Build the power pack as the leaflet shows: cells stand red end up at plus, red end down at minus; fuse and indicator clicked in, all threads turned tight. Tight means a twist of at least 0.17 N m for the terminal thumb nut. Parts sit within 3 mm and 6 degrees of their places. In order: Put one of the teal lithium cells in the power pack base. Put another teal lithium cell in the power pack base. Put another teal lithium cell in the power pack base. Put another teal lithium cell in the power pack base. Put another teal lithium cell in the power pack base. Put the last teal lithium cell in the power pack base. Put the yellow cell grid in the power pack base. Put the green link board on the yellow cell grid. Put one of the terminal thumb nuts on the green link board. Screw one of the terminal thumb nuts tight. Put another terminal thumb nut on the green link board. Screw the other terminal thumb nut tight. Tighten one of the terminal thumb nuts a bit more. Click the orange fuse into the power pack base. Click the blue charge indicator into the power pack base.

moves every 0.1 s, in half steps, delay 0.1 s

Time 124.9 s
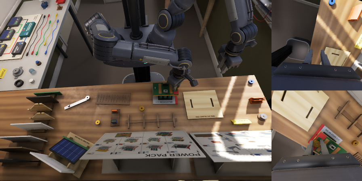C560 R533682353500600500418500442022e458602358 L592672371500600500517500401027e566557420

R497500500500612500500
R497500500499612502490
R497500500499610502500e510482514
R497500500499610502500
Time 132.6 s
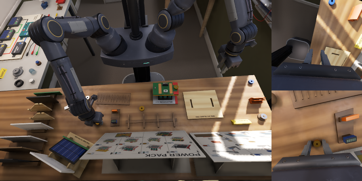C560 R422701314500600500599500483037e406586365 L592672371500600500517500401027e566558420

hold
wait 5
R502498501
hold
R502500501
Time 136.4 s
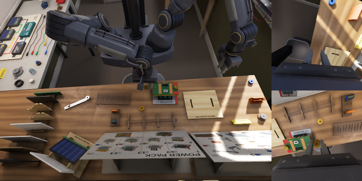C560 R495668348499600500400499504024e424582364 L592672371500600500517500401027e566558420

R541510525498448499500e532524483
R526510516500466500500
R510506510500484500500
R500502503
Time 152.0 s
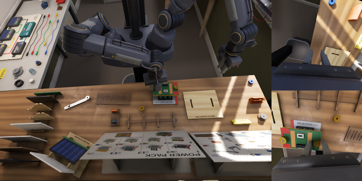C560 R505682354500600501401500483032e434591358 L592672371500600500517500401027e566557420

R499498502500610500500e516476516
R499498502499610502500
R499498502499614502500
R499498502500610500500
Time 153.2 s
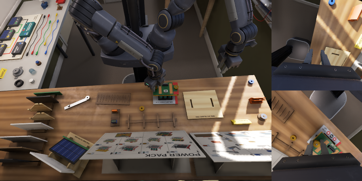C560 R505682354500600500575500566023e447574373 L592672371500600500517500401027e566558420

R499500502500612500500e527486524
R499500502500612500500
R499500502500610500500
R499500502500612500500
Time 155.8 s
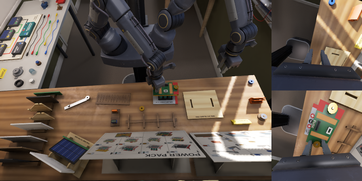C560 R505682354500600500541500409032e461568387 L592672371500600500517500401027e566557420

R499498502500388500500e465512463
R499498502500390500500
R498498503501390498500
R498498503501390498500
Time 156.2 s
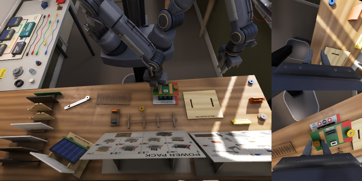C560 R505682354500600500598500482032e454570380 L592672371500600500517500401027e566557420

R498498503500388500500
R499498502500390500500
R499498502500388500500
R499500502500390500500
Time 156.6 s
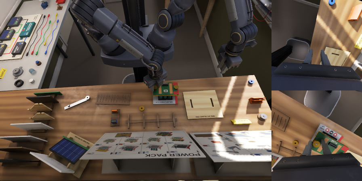C560 R505682354500600500578500562032e448574374 L592672371500600500517500401027e566557420

R498500503500390500500
R499500502500390500500e472528470
R497498500500390500500
R497498500501388498500
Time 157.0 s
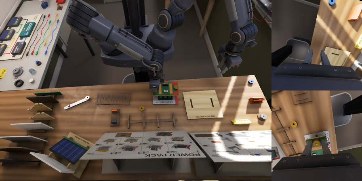C560 R505682354500600500506500600032e443579368 L592672371500600500517500401027e566558420

R498498503501390498500
R498500503500388500500
R498500503500388500500
R499500502498388499500
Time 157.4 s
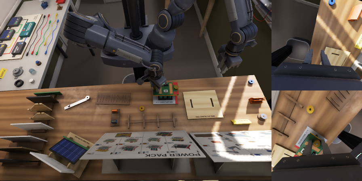C560 R505682354500600501429499570032e438584363 L592672371500600500517500401027e566558420

R499500502498388499500
R499498502500392500500e483532478
R499498502500412500500
R499500502500440500483
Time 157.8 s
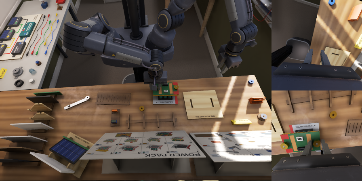C560 R505682354500600500400500493032e434591358 L592672371500600500517500401027e566558420

R498500503500480500500
R498498503500522500500
R498498503500560500500
R499500502500590500500
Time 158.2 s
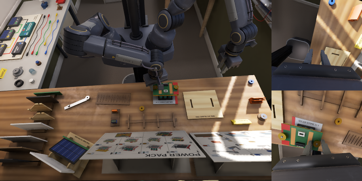C560 R505682354500600500403500475025e434592357 L592672371500600500517500401027e566558420

R499502502500604500500
R499504502500606500500e512480514
R499504502500608500500
R499504502500604500500
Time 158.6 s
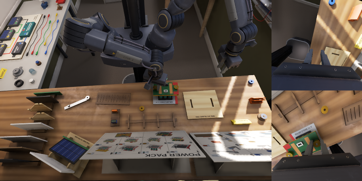C560 R505682354500600500412500547024e437587361 L592672371500600500517500401027e566558420

R499504502500604500500
R499504502499604502500
R499504502499602502500e520482517
R499504502500604500500
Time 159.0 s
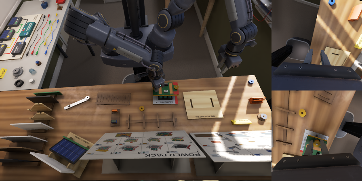C560 R505682354500600500463500593024e441581366 L592672371500600500517500401027e566558420

R499504502500606500500
R499504502500604500500
R499504502500606500500
R499504502500606500500
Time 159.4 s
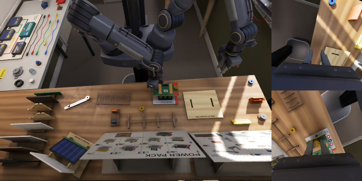C560 R505682354500600500540500592024e445576370 L592672371500600500517500401027e566558420

R499504502499604502500
R499504502499606502500
R499504502500606500500
R499504502500604500500e525490523
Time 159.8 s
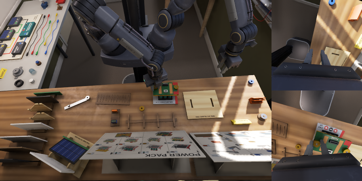C560 R505682354500600500597500525024e451572377 L592672371500600500517500401027e566558420

R499504502500604500500
R499504502499606502500
R499504502499606502500
R499504502499606502500
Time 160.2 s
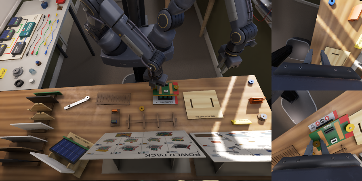C560 R505682354500600501585500448024e457569383 L592672371500600500517500401027e566558420

R499504502500604500500
R499504502500606500500e530498526
R499504502499606502500
R499504502499602502500
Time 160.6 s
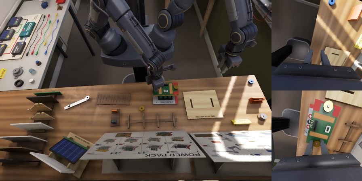C560 R505682354500600501522501402024e463568389 L592672371500600500517500401027e566558420

R499504502500584500500
R499504502500560500500
R499504502500532500500
hold
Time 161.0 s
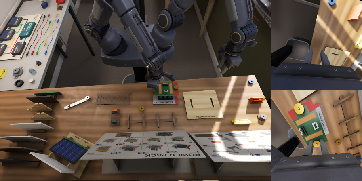C560 R505682354500600501460501408024e469568395 L592672371500600500517500401027e566558420

hold
R499498502500500500500
hold
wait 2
R499502502500476500510
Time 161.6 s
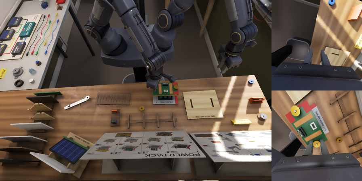C560 R505682354500600501456501410024e470568396 L592672371500600500517500401027e566558420

R499502502500450500508
R499502502500424500500
R499502502500404500500
R496498502500394500500
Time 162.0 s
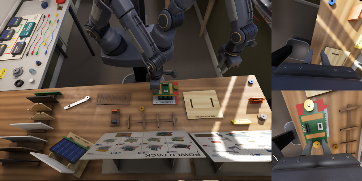C560 R505683354500600501489501401034e467568393 L592672371500600500517500401027e566558420

R498498503500394500500
R498498503501394498500
R498498503501396498500
R497498500500394500500e464510464
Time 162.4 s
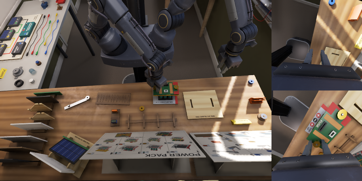C560 R505682354500600501572501430032e460569386 L592672371500600500517500401027e566558420

R499498502500392500500
R499498502501394498500
R499498502501394498500
R498498503500392500500
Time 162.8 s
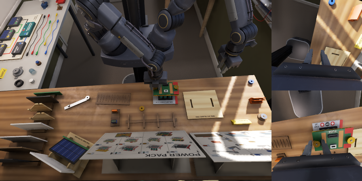C560 R505682354500600501600500504032e453571379 L592672371500600500517500401027e566558420

R498498503500392500500
R499498502500396500500
R497498500500394500500
R499500502501392498500
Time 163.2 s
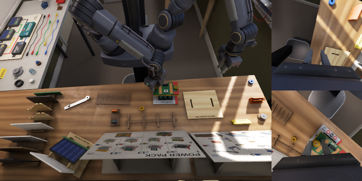C560 R505682354499600500566500575032e448574373 L592672371500600500517500401027e566558420

R498500503501392498500
R498498503500394500500e474526471
R498498503500394500500
R499500502500392500500
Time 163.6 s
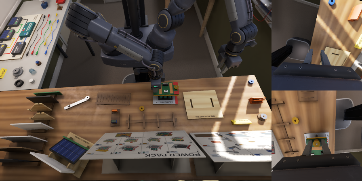C560 R505682354499600500490500599032e442579367 L592672371500600500517500401027e566558420

R499500502498394499500
R499498502501396498500
R496498502500394500500
R497500500500394500500
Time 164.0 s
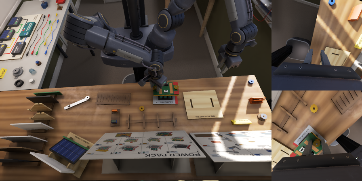C560 R505682354500600500421500561032e438585362 L592672371500600500517500401027e566558420

R498500503500394500500
R499498502501396498500e482530480
R499498502501396498500
R499500502498416499500
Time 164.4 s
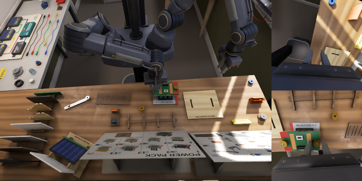C560 R505682354500600501401500485032e434590358 L592672371500600500517500401027e566558420

R498500503498440499484
R498498503500480500500
R497498500500522500500
R499500502500564500500e507490505
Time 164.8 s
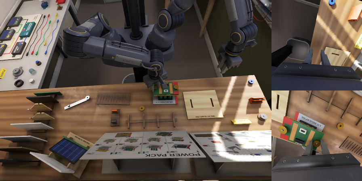C560 R505682354500600500410500456024e433593357 L592672371500600500517500401027e566558420

R499502502500594500500
R499502502500606500500
R499504502500610500500
R499504502500610500500
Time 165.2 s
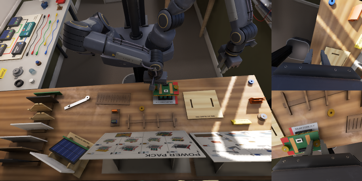C560 R505682354500600500403500523024e435589359 L592672371500600500517500401027e566557420

R497504500499608502500e517480517
R497504500499608502500
R497504500500608500500
R497504500500608500500
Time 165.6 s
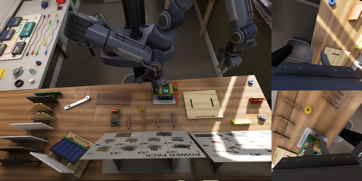C560 R505682354500600500443500582024e439583363 L592672371500600500517500401027e566558420

R497504500500610500500
R496504502500608500500
R496504502502608501500
R498504503502608501500e525484520
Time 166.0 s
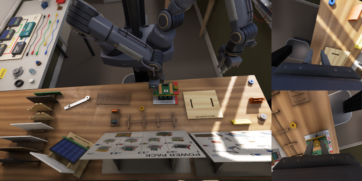C560 R505682354501600500532500595024e443578369 L592672371500600500517500401027e566558420

R498504503499608502500
R498504503499606502500
R498504503500606500500
R498504503500608500500
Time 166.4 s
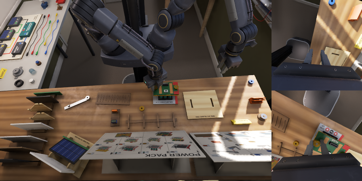C560 R505682353500600500591500541024e449573375 L592672371500600500517500401027e566558420

R498504503500608500500
R498504503500608500500
R498504503500608500500e530494524
R498504503500608500500
